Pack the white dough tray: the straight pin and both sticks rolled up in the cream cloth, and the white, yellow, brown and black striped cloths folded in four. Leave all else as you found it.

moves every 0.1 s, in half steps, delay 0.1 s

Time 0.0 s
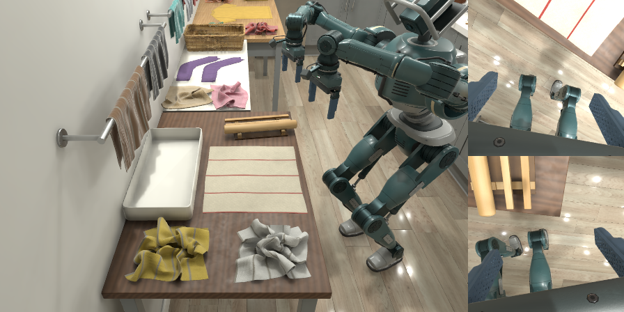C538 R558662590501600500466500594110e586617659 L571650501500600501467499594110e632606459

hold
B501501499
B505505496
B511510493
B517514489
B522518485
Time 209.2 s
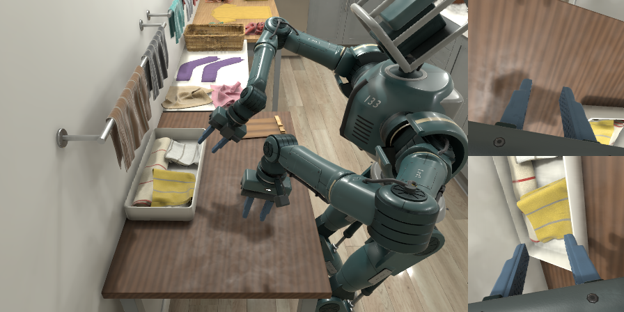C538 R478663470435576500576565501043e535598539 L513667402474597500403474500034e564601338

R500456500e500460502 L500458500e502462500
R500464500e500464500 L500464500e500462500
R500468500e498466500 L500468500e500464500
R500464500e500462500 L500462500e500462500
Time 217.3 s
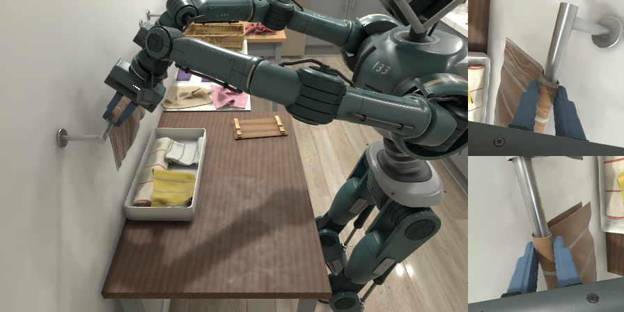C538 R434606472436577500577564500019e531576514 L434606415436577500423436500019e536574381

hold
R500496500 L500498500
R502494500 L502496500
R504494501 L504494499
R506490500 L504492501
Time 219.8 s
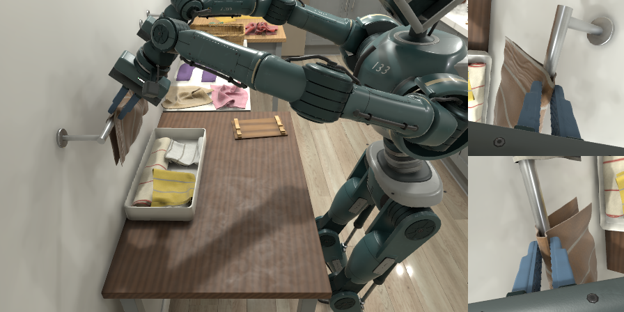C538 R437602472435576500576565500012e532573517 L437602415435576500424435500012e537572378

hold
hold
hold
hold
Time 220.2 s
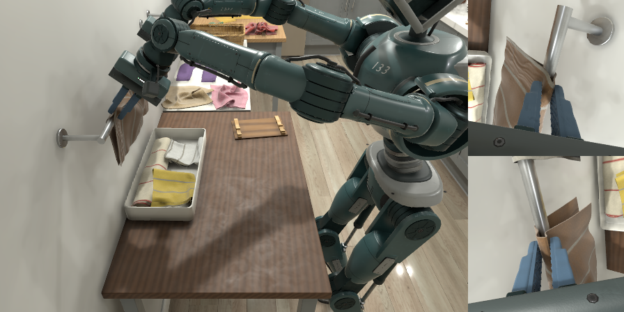C538 R437602472435576500576565500012e532573517 L437602415435576500424435500012e537572378

hold
hold
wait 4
R500500500500500500494 L500500500500500500494
R500500500500500500494 L500500500500500500494
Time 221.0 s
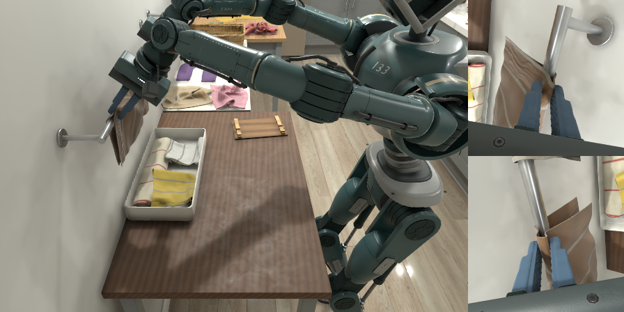C538 R437602472435576500576565500009e532573517 L437602415435576500424435499010e537572378

R500500500500500500495 L500500500500500500495
L500500500500500500495
L498502500500500498495
hold
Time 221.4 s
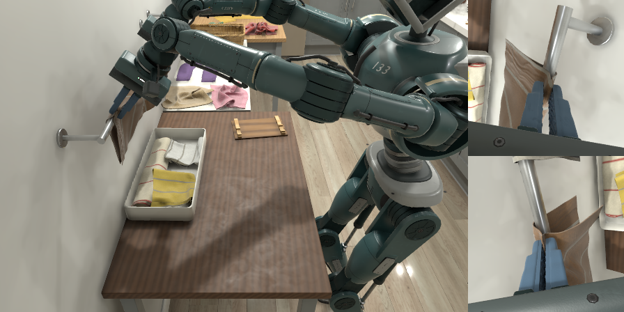C538 R438601472435576500576565500003e532573517 L437601415435576500424435500008e537572378

hold
hold
hold
hold
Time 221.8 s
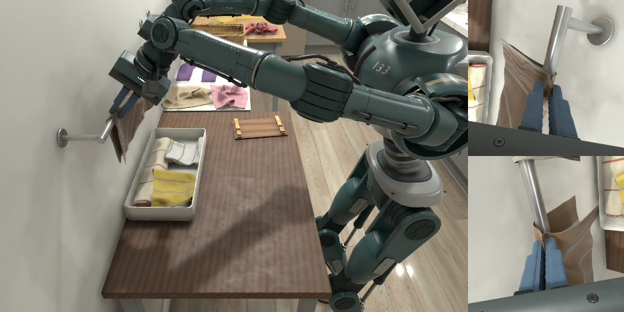C538 R438601472435576500576565500003e532573517 L437601415436577500423436500008e537572379

L498502500
hold
hold
hold
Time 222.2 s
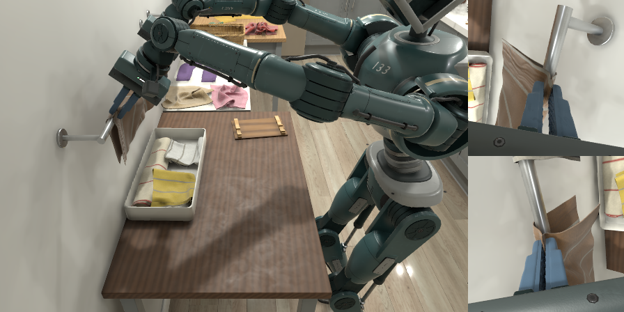C538 R438601472435576500576565500003e532573517 L437602415436577500423436500008e537572379

hold
hold
hold
R498502500 L500500500
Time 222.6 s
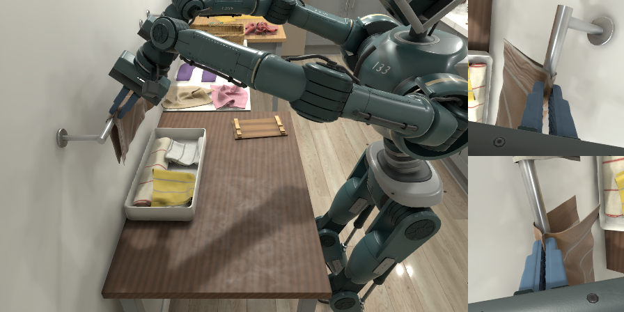C538 R438601472435576500576565500003e532573517 L437602415436577500423436500008e537572379

R500500500 L502500500
R500498500 L502498500
R502498500 L502496500
R504496499 L504494499
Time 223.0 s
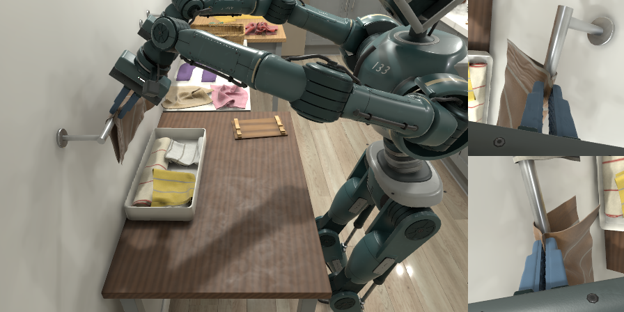C538 R438601472435576500576565500003e532573517 L437601415436577500423436500008e537571378

R504494501 L506494499
R504492501 L506494500
R506490500 L506492500
R510488499 L508488500
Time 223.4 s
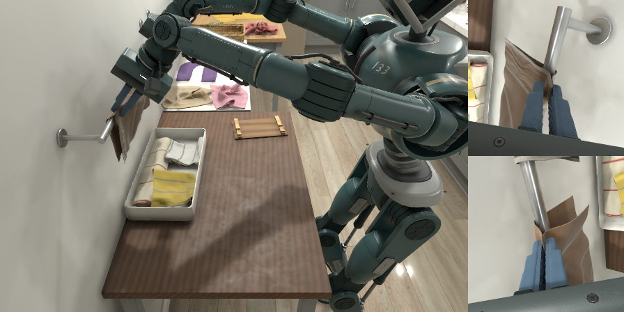C538 R439600472435576500576565500003e533572518 L439600415436577500423436500008e538571377

R512488499 L510488499
R508492500 L508492500
hold
hold
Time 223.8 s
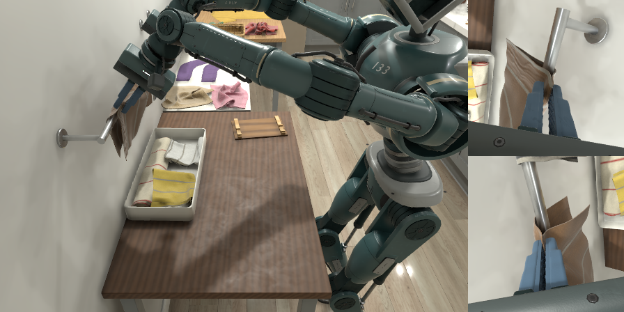C538 R441598472435576500576565500003e533571519 L440598415436577500423436500008e539570377

hold
hold
hold
hold
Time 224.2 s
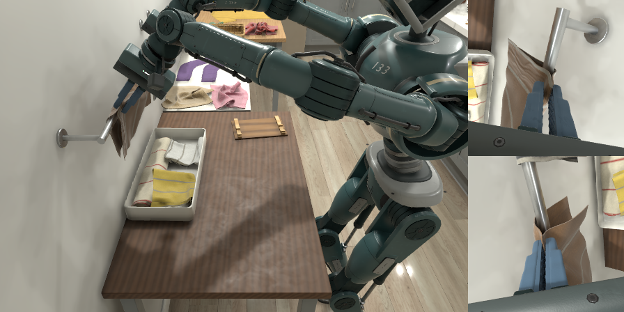C538 R440598472435576500576565500003e533571519 L440598415436577500423436500008e539570377

hold
hold
hold
hold
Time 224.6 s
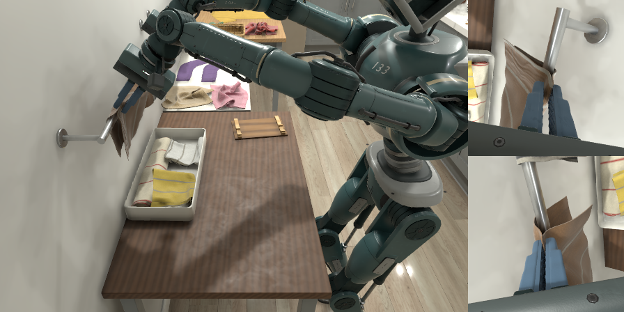C538 R440598472435576500576565500003e533571519 L440598415436577500423436500008e539570377

hold
hold
hold
hold
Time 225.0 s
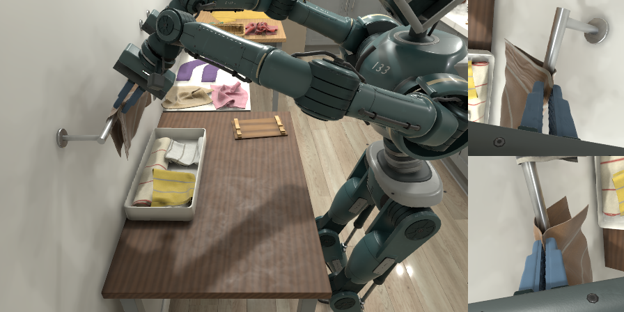C538 R440598472435576500576565500003e533571519 L440598415436577500423436500008e539570377

hold
hold
hold
hold
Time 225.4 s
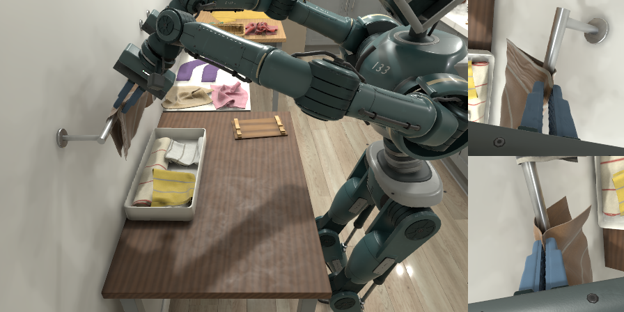C538 R440598472435576500576565500003e533571519 L440598415436577500423436500008e539570377

hold
hold
hold
hold
hold
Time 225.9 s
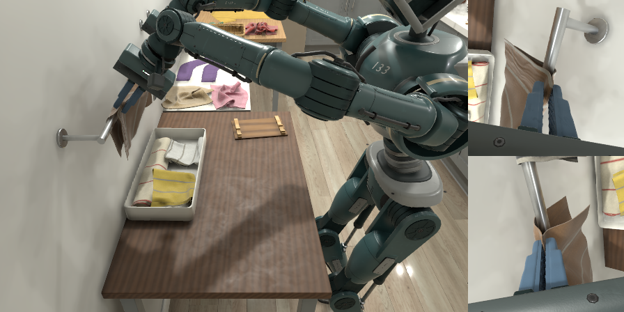C538 R440598472435576500576565500003e533571519 L440598415436577500423436500008e539570377

hold
hold
R510486499 L510486499
R525470500500500498500 L525470500
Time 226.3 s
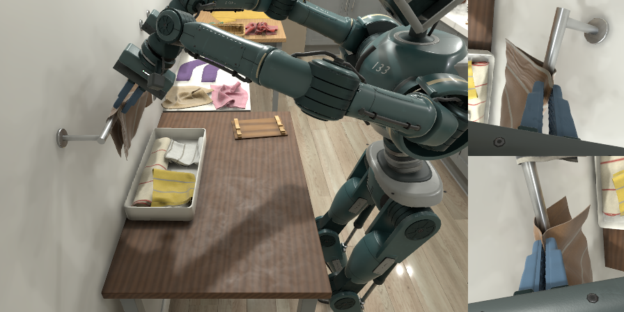C538 R441597472435576500576565500003e534570520 L441597415436577500423436500008e539569376

R542456502 L541454500
R556454502500500498500 L556452500500500498500
R567466504499500496500 L566466502501500496500
R573484504500500494500 L575484502500500494500
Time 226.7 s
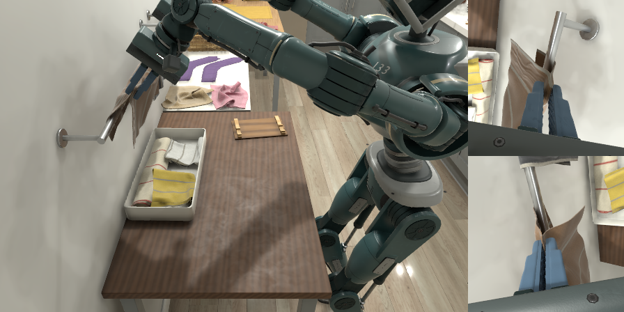C538 R452589473437577499577563500003e538564527 L452588415436577500423436500008e545564370

R578496507500500492500 L577496503500500492500e534478465
R579502509500500492500 L578502507499500490500
R578510513499500490500e524482546 L577512511499500490500
R572524515499500488500 L572522515501500489500
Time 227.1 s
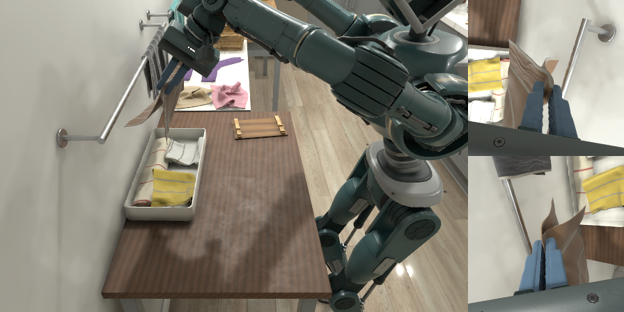C538 R469589475441581500581559500003e543560537 L469589416441581500419441500008e552560363

R557544514499500490500 L555544515501500489500
R541562514500500492500 L541562514499500490500
R528574514500500492500 L529574515500500492500
R524576513500500492500 L522576515500500494500
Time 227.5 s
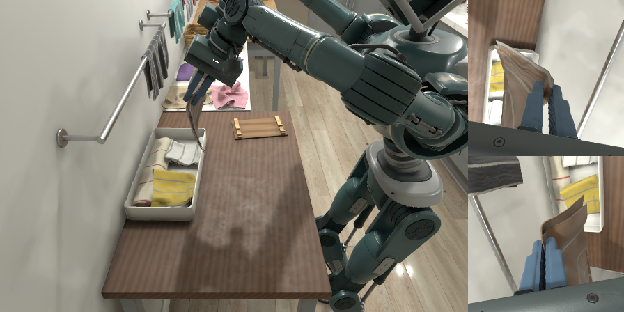C538 R479601478446584499584554500003e544562545 L479600419447585500415447500008e553562359

R521576511500500492500 L519576512500500494500
R517576512500500494500 L517576512500500494500e491516498
R514578513500500494500 L516578513500500494500
R514580513500500494500 L514578513500500494500
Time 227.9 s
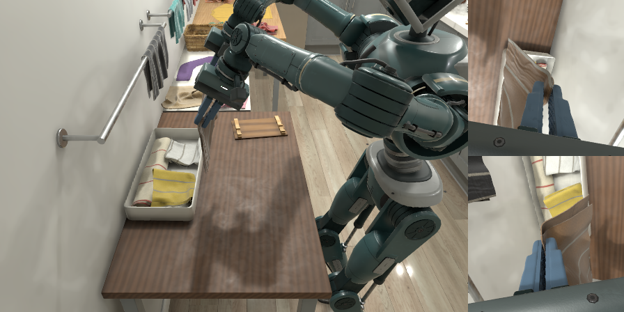C538 R483619481451587500587549500003e543569549 L483619422451587500413451500008e550567359

R513578511500500494500e495524514 L511576512
R513578511 L513580511499500496500
R511576512499500496500 L512578514499500496500
R509578512499500494500 L509578512501500496500
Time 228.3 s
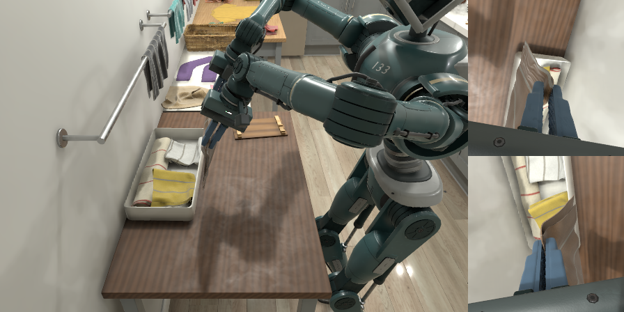C538 R486636484454589499589546500003e541575552 L485636425454589500411454500008e546572360

R509578512 L509578512501500496500
R509578510501500496500 L509578510501500496500e481526513
R507578511501500496500 L507578511499500496500
R504578509501500496500 L504578509499502496500
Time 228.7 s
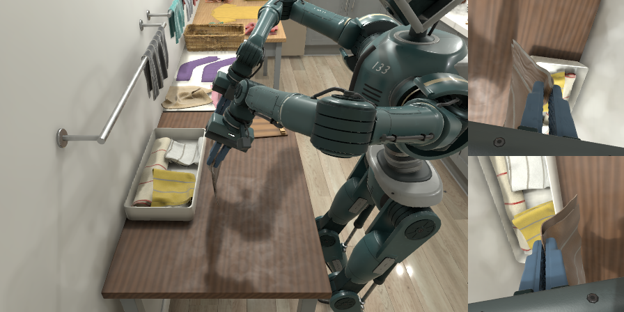C538 R488653486457590500590543500003e539583554 L487653427457590499410457500008e542578362

R504578509499500496500e491532498 L504578507501500496500
R504574507499500496500 L504574507501500496500
R502558508 L502558508
R501538506 L501538506
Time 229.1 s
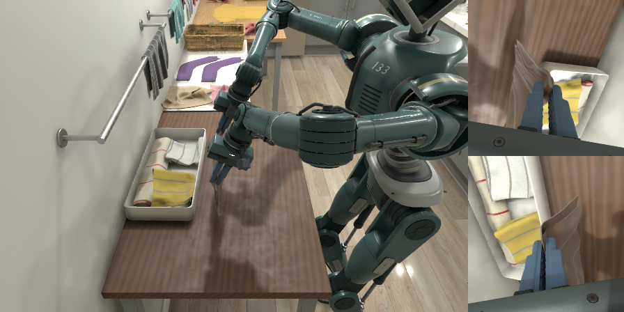C538 R488667488459591499591541500003e538589553 L488667429459591500409459500008e538586365

R500518502 L500518502
hold
hold
R500500500
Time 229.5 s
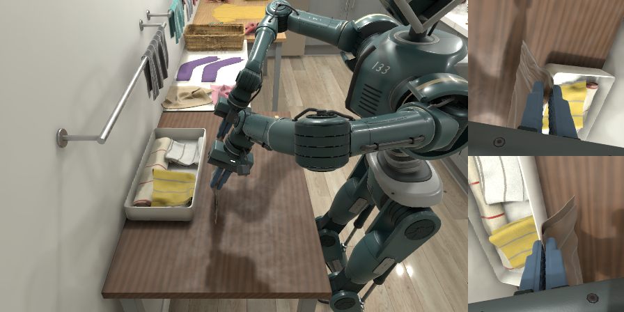C538 R488669488459591499591541500003e537591553 L488668429459591500409459500008e538588366

hold
hold
hold
L500498500
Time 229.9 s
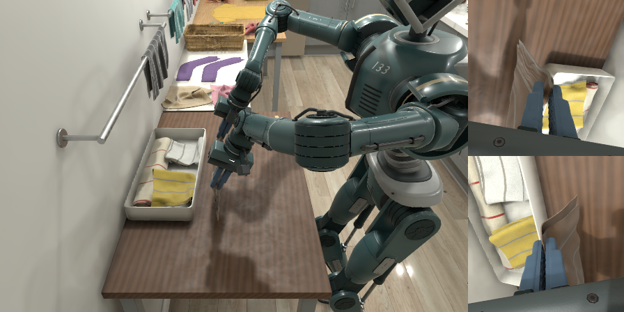C538 R488669488459591499591541500003e537591553 L488668429459591500409459500008e538588366

hold
hold
hold
hold
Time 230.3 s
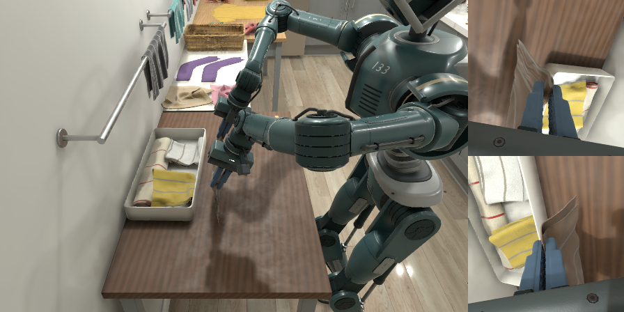C538 R488669488459591499591541500003e537591553 L488668429459591500409459500008e538587366

hold
hold
hold
hold
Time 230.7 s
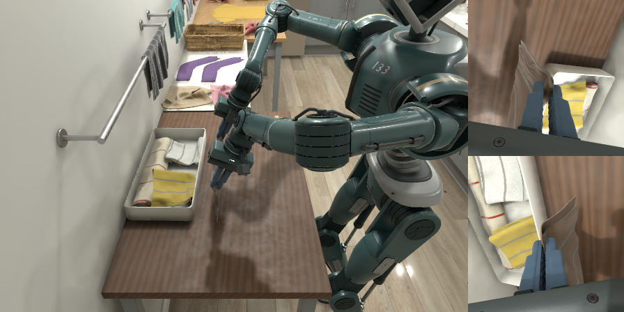C538 R488669488459591499591541500003e537591553 L488668429459591500409459500008e538587366

hold
hold
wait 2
R502512501 L501512498
R504526501 L503526497
